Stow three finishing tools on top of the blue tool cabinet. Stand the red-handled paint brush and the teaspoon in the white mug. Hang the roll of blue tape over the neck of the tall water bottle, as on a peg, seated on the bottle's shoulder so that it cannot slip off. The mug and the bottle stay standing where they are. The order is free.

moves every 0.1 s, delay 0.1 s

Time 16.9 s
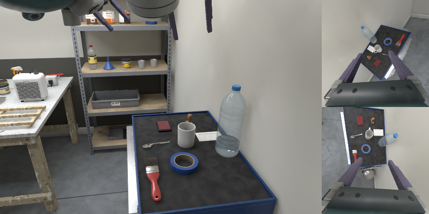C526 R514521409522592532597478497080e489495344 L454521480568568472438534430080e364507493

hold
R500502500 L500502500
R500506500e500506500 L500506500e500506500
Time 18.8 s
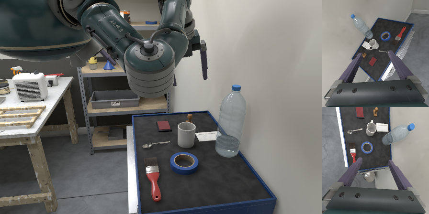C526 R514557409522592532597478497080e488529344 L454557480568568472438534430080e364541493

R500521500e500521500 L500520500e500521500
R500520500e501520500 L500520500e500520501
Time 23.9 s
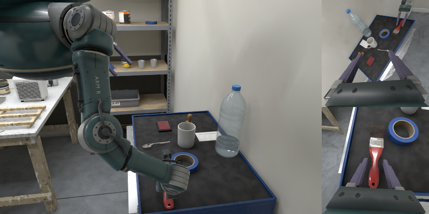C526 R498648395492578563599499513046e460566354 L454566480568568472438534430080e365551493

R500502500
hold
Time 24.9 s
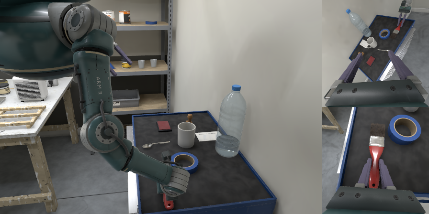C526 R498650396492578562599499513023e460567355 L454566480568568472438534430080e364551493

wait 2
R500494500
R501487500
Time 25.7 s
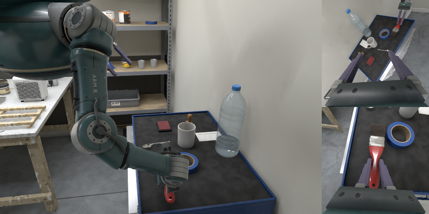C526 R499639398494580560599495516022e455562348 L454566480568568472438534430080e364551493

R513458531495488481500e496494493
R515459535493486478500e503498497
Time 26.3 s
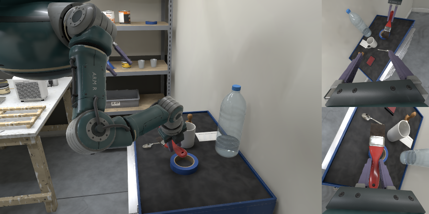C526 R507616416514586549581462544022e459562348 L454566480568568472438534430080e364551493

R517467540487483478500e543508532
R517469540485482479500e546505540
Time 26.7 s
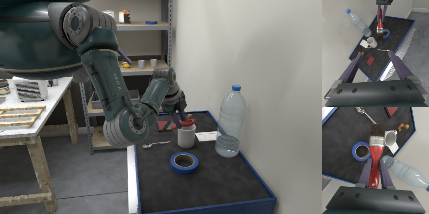C526 R514600435533588535550452572022e481565366 L454566480568568472438534430080e364551493

R517479540483483482500e546483551
R517481539481483483500e540477553
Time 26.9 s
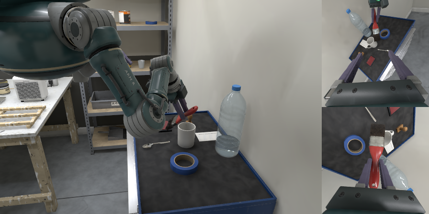C526 R518596443541587529534456583022e490562377 L454566480568568472438534430080e364551493

R516484540480483484500e530474556
R515486540479483485500e521472555
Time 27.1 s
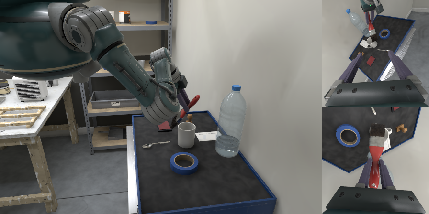C526 R521593449547586523523463590022e494560382 L454566480568567472438534430080e364551493

R514489538479484487500e513472553
R513492534481486489500e506473547
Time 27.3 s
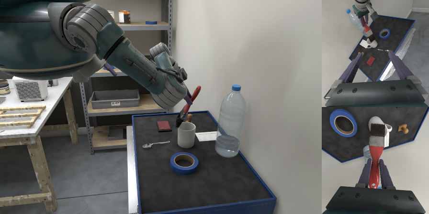C526 R525590459555582514506480598022e500551400 L454566480568568472438534430080e364551493

R510495526486490492500e502478536
R507496518491493494500e500484523
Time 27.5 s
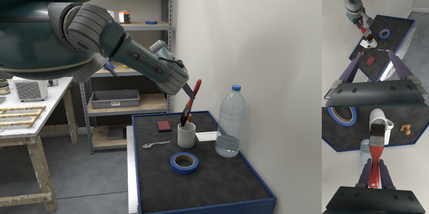C526 R527589464559580509498491600022e500548404 L454566480568568472438534430080e364551493

R503498509496496497500e500492511
hold
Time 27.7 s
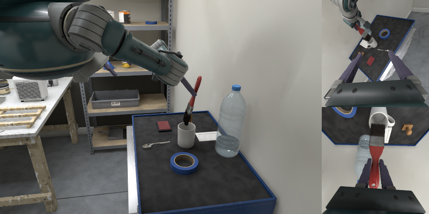C526 R529588468563578506493499600022e500545410 L454566480568568472438534430080e364551493

hold
hold
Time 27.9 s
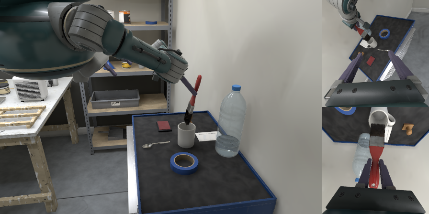C526 R529588469563577506491500600022e500544410 L454566480568568472438534430080e364551493

R499504500499500501500
R499510500e500499502
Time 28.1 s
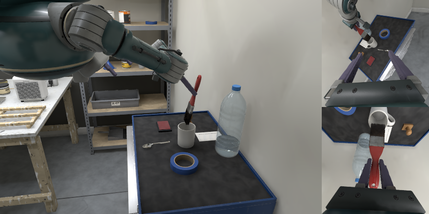C526 R529588469563577506491500600022e500544410 L454566480568568472438534430080e364551493

R499518501e499500502
R500525500e499501502
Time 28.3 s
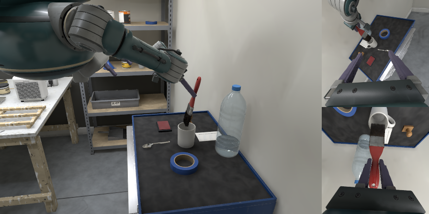C526 R529592469563578505491501600022e500544411 L454566480568568472438534430080e364551493

R499530500e498501503
R500532500e498500503
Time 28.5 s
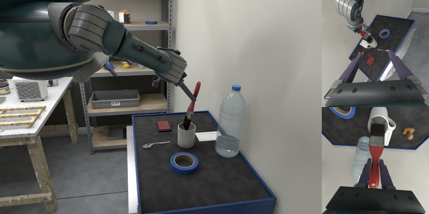C526 R529598469563578505491501600022e500544411 L454566480568568472438534430080e364551493

R500532501e496500506
R499531500e495501508
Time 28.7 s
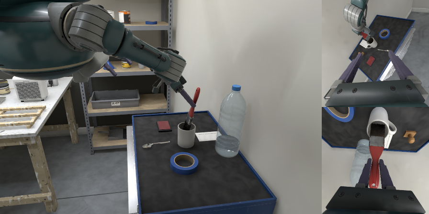C526 R529604469563578505491501600022e499544412 L454566480568568472438534430080e364551493

R499525500e496500507
R500519500e496500507
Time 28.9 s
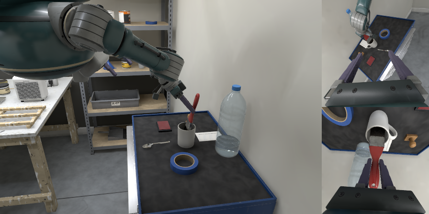C526 R529610469563578505491501600022e498545414 L454566480568568472438534430080e364551493

R500512500e498499504
R500507500e499498504
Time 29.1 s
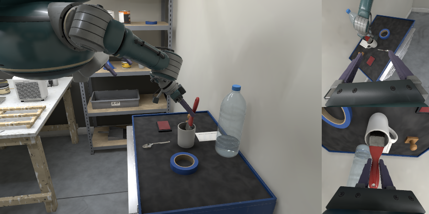C526 R529613469563578505491501600022e497545415 L454566480568568472438534430080e364551493

R500503500
hold
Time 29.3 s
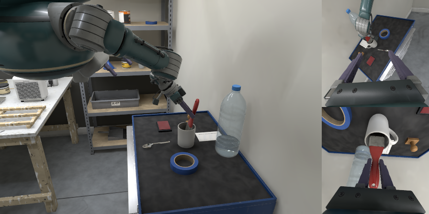C526 R529615469563578505491501600022e497544416 L454566480568568472438534430080e364551493

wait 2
R500500500500500500518
hold
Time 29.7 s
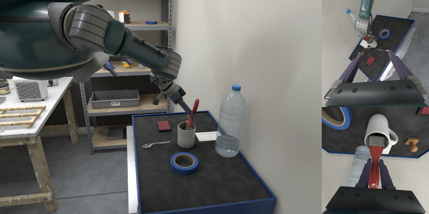C526 R529615469562578505491500600022e497544416 L454566480568568472438534430080e364551493

hold
hold
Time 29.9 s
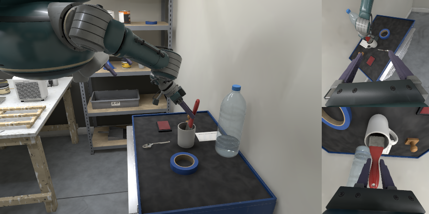C526 R529615469562578505491500600035e497544416 L454566480568568472438534430080e364551493

hold
hold
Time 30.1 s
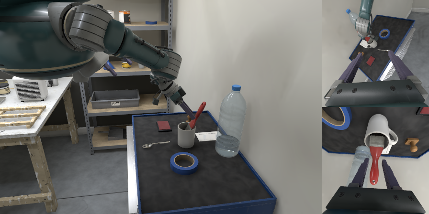C526 R529615469562578505491500600040e497544416 L454566480568568472438534430080e364551493

R499498500
R497495500
R492489499
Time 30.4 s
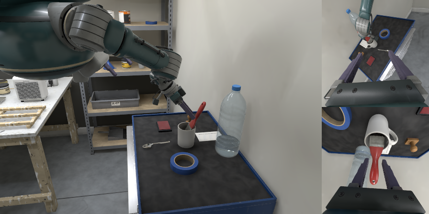C526 R528614469562578505491500600040e497544416 L454566480568568472438534430080e364551493

R487483498
R481479498
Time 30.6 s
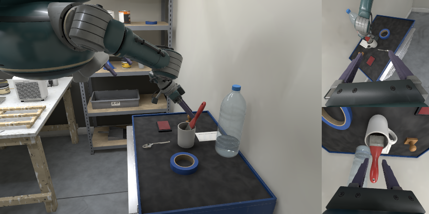C526 R526611469562578506491500600040e499543415 L454566480568568472438534430080e364551493

R475477498
R473480498e502491505
